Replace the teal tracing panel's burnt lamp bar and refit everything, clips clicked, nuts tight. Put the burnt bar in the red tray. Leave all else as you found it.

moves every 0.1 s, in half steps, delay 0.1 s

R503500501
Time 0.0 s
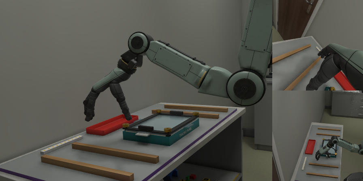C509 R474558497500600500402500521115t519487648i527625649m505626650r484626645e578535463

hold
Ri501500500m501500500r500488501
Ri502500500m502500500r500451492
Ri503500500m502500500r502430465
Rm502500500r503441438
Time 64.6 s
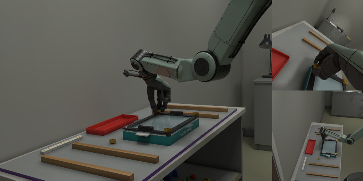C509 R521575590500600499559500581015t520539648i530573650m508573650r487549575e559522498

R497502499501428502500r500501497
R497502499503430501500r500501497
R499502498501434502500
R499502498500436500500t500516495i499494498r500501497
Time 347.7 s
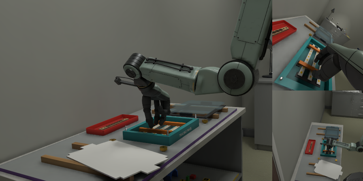C509 R515576539499600501562500579030t519532649i531580650m508581650r486548579e573529468

R503496501
R503484501e497482499
R501468502e497464499
R501460502e497456499
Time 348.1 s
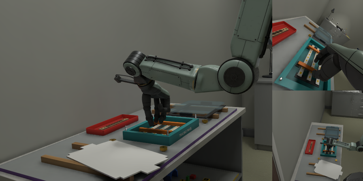C509 R515573539499600501562500579030t519532649i531580650m508581650r486548579e573527468

R503464501e499458498
R503476501e499470498
R503492501
hold
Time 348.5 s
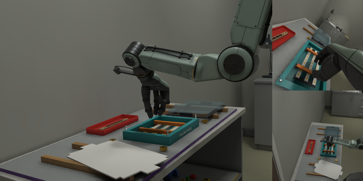C509 R514566539499600501562500579030t519532649i531580650m508581650r486548579e573519468

hold
hold
R497496484496486495500i500498500
R491492465493470490500t500504500i500495500m500496500
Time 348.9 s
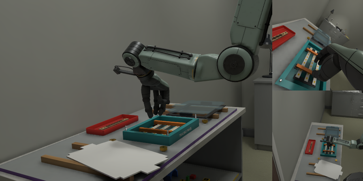C509 R514566538500600500561500579030t519532649i531580650m508581650r486548579e573519468

R484488448489454485500t500505500i500494500m500495500
R480484437486442481500m500495500
R480486431483438480500t501504499i499497499m500498499
R482490430483440478500t502518495i498491497m499492497r500500498
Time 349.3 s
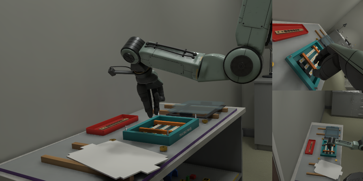C509 R511563526514599494527502596020t519536649i531574650m508575650r486548579e576520465

R485494431485440478500t500501500i500501500m500499500r500500501
R490498434486438477500t501507498i500496499m500496499r500500499
R494500435486440477500t499492503i501505502m500503502r500500501
R497502436486440475500i500503501
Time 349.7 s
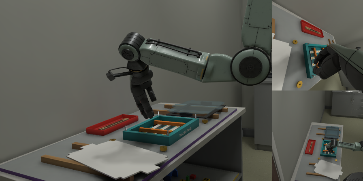C509 R508561510535594496482511598007t520544647i530570649m508571648r486548579e579521461

R502504441488440474500t499494502
R505504444490440474500
R506502446490440474500
R506504446490440474500
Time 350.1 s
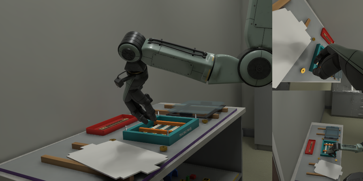C509 R508561497553585509444526579017t519538649i530574650m508574650r486548579e582521458

R506504446492440473500
R507504448492440473500
R507504450493440473500
R508504453494440475500
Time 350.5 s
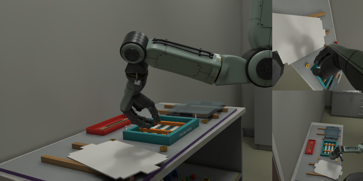C509 R510561486560574532422544544017t519538649i530574650m508574650r486548579e585522456

R511504455494440475500
R511504457496440474500
R510504457499438475500
R508504458499438475500
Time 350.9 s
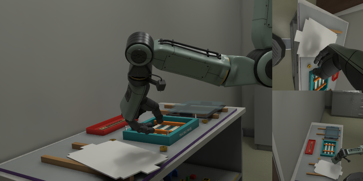C509 R511561476552563558421561505017t519538649i530574650m508574650r486548579e588522455

R508504460499438475500
R509504462499438477500
R511504461502438479500
R511502461502440479500
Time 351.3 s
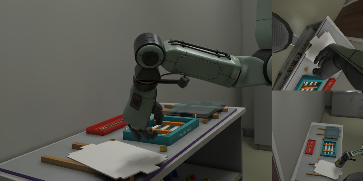C509 R511562468529555578439574471017t519538649i530574650m508574650r486548579e592522455

R509502462502438479500
R507504462504438478500
R506508460504438480500
R508512460504438480500
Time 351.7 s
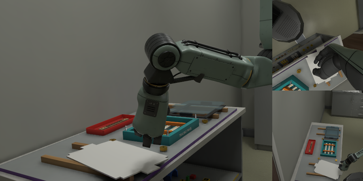C509 R511562459497550587472583451017t519538649i530574650m508574650r486548579e597522456

R510522459507438481500
R510530459507436481500
R508538458507436481500
R510548457507438483500
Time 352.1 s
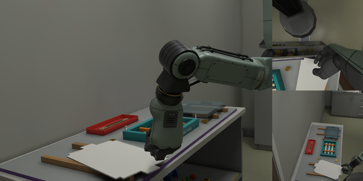C509 R511567449463548579509587451017t519538649i530574650m508574650r486548579e601522458

R508558466504448486500
R507564475503462489500
R505560488501480496500
R503550497
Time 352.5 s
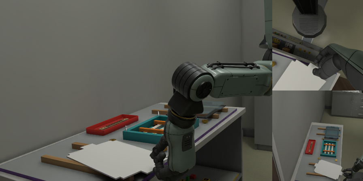C509 R511580441442550565533587463017t519538649i530574650m508574650r486548579e603522461

R503528501
hold
hold
R503502503499500498500
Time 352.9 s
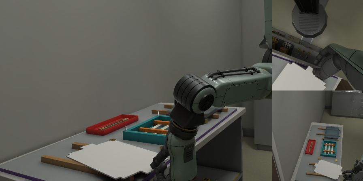C509 R511585440442550564533587463017t519538649i530574650m508574650r486548579e603522461

hold
R498502507
R492502515
R487504519
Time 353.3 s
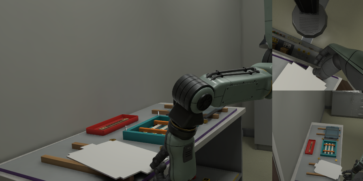C509 R510585441442550564534586463017t519538649i530574650m508574650r486548579e603522461

R485502519
R485500519
R486500517
R492502513
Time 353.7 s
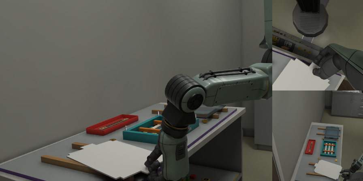C509 R507585446442550564534586463017t519538649i530574650m508574650r486548579e602522460

hold
hold
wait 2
Rt500502500i500498500m500498500
Rt500506500i500494500m500495500
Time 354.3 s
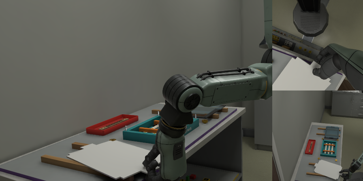C509 R506585447442550564534586463017t519538649i530574650m508574650r486548579e602522459

hold
Rt500505500i500494500m500495500
Rt500500499i500494500m500495500
Ri500494500m500495500
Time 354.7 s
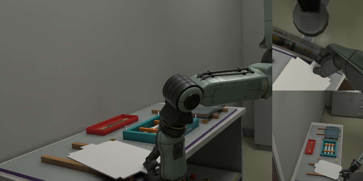C509 R506585447442550564534586463006t519543649i530568650m508568650r486548579e602522459

Rt500499500i500495500m500495500
Rt501512497i499494498m500496498
Rt504532488i497486493m499489493r500501497
Rt507549474i494477487m498481487r500500496
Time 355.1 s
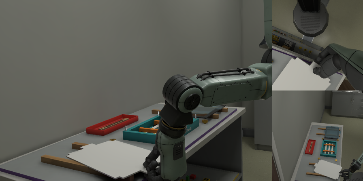C509 R506585447442550564534586463002t519543649i531564651m508564650r486548579e602522459

Rt508550470i494475486m498478485
Rt508548472r501494501
hold
Rr500495502
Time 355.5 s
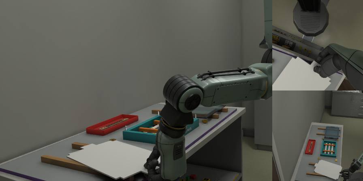C509 R506585447442550564533587463000t519547647i530564650m508564649r487545577e602522459

Rr500496503
Rt508546473
hold
hold
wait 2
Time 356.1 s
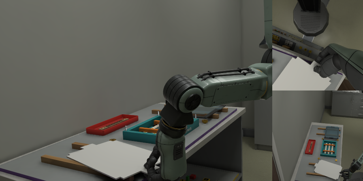C509 R506585447442550564533587463000t519547647i530564650m508564649r487540581e602522459

hold
R503488501
R503474501
R501468502501500502500
R501468502506500505500
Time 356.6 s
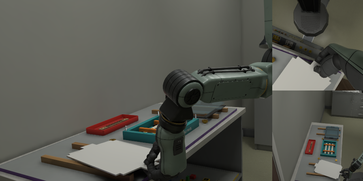C509 R506581447442550564533587463000t519547647i530564650m508564649r487540581e603522459

R503476501511500509500
R503484501512500513500
R503486501515500514500
R503486501515500514500
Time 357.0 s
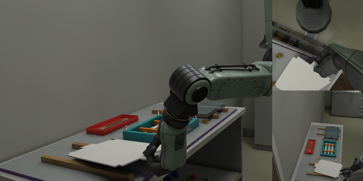C509 R506576447438539568527592471000t519547647i530563649m508563648r487540581e603522460

R503486501515500514500
R501486502515498514500
R501486504515498514500
R499486504516500516500
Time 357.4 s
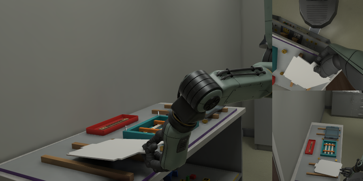C509 R505572447435524572517597482000t519546648i530562649m507563647r487540581e603522462

R499484504516500516500
R499484504515500514500
R499484504515500514500
R501480502515498514500
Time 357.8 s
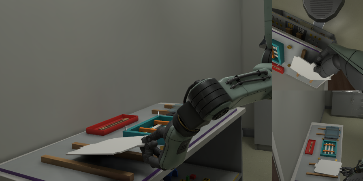C509 R505568448433509574506600494000t519546648i529562648m507562647r487540581e603522462

R507466496511498509500
R514452491506500505500
R515450489
R514460491
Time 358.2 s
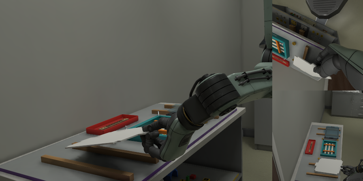C509 R506559446432501573501600499000t519545648i529561648m507562647r487540581e603521463

R507476496
hold
hold
hold
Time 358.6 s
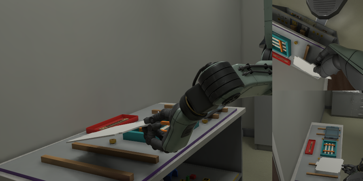C509 R507555445432502574501600499000t519545648i529561648m507562647r487540581e603521463

R503500503503500503500
hold
R504496505501504504500
R502490512500512506500
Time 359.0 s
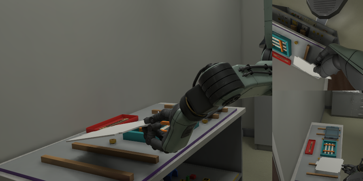C509 R507555446433501574501600500000t519545648i529561648m507562647r487540581e603521463

R498490526500520506500
R495496545501528504500
R493500559503532501500
R492500561503534501500
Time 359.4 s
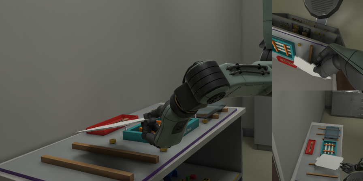C509 R506553453446500584499600499000t519545648i529561648m507562647r487540581e601522461

R492500561501534504500
R492500561501532504500
R492500561503532501500
R492500561503534501500
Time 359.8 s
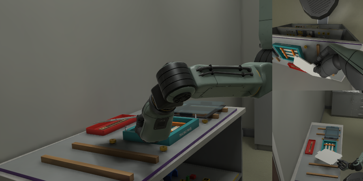C509 R505553467469500595498600499000t519545648i529561648m507562647r487540581e596522456

R490502562503534501500
R490500562501534502500
R491500564501534502500
R491500564502532499500
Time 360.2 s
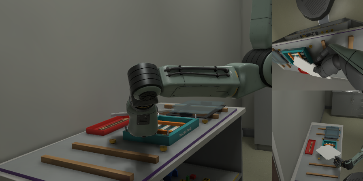C509 R504553481495500600497600500000t519545648i529561648m507562647r487540581e587522452

R491500564502532499500
R491500566503532501500
R491502566503532501500
R491500564501534502500
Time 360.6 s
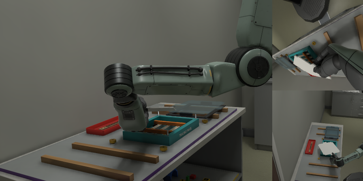C509 R502553495520500598498600501000t519545648i529561648m507562647r487540581e575520452

R491500564500534500500
R491500566502532499500
R491504566502530499500
R493508563501530502500
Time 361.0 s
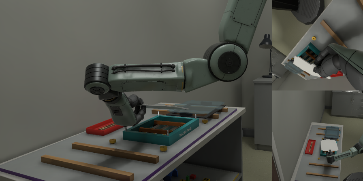C509 R501554509544500590498600501000t519545648i529561648m507562647r487540581e561516456

R496516547501522502500
R500528525502510499500
R502534508502502499500
R504532501
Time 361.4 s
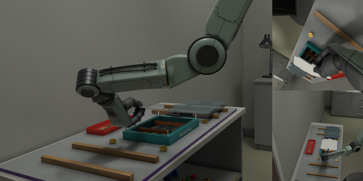C509 R500558517556500583498600502000t519545648i529561648m507562647r487540581e550511462

R504522501
R504510501
hold
hold
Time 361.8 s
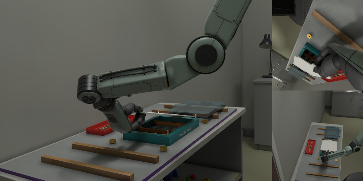C509 R500562517556500583497600501000t519545648i529561648m507562647r487540581e549511462

R503500501501500497500
hold
hold
R506502505501500497500
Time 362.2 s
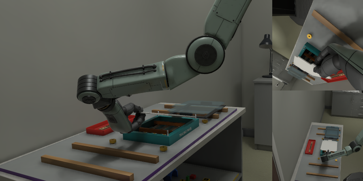C509 R500562517556500583498600501000t519545648i529561648m507562647r487540581e549511462

R509506508
R509506510
R509506510
R509504510
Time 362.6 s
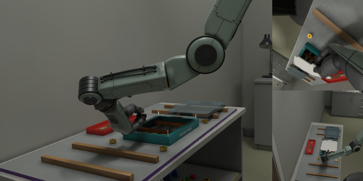C509 R501564518556500583498600501000t519545648i529561648m507562647r487540581e549511462

R509504510
R509504510498500501500
R509504508494500502500
R506504505491500505500
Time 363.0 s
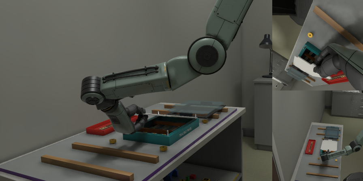C509 R503565520556502583498600499000t519545648i529561648m507562647r487540581e550511463

R503504501488500508500
R500504500486500509500
R502504499486500509500
R502504499486500509500
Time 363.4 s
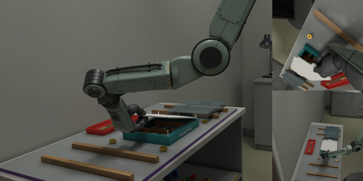C509 R503566520556514582492599489000t519545648i529561648m507562647r487540581e553513464

R502504499487500511500
R500506500485500511500
R502508499484500509500
R503508501486500509500
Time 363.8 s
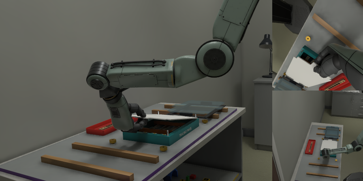C509 R502568519554527580484596478000t519546648i529562649m507562647r487540581e556514465

R503508501486500509500
R503508501484500509500
R503508501485500511500
R503508501485500511500
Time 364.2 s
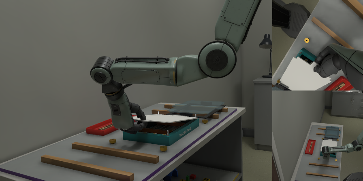C509 R502570519552539576478592467000t519546648i529562649m507563648r487540581e559515466

R503508501486500509500
R503510501486500509500
R500512500486500509500
R500512500488502508500
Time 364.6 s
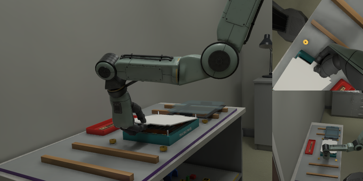C509 R502572519549550572472587458000t519547647i530563649m508564648r487540581e561516467

R503510501490502507500
R503506501492500507500
hold
R503502501498500501500
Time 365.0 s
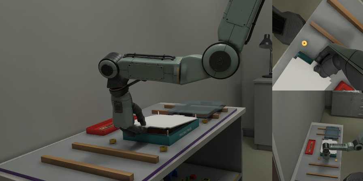C509 R502574519547556568469583453000t519547647i530564650m508565649r487540581e562516468

hold
hold
R505504503
R505508503
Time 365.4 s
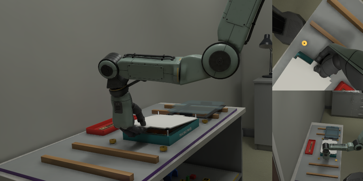C509 R502574519547556569469583454000t519548647i530564650m508565649r487540581e562516468

R505510503
R503512503
R503514501
R503514501
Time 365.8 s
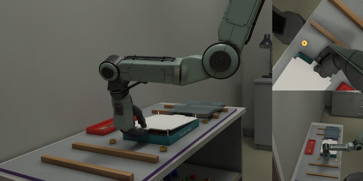C509 R502576519547555569469583454000t519548647i530565650m508565649r487540581e562516468

R503516501
R503516501
R503516501
R503516501
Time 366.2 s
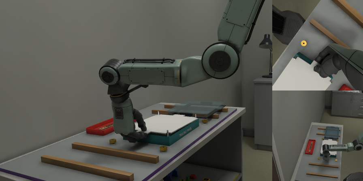C509 R502579519547555569470583454000t519548647i530565650m508565649r487540581e562516468

hold
R503504501
hold
hold
R503504501495500504500t504524489i498486494m499488493
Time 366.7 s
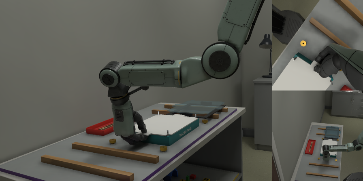C509 R502581519547555569470584454000t519548647i530565650m508565649r487540581e562516468

Rt501500500i500499500m500499500
Rt500499500i499500500m500500499
Ri499500500m500500499
Rt500500499i499500499m500500499
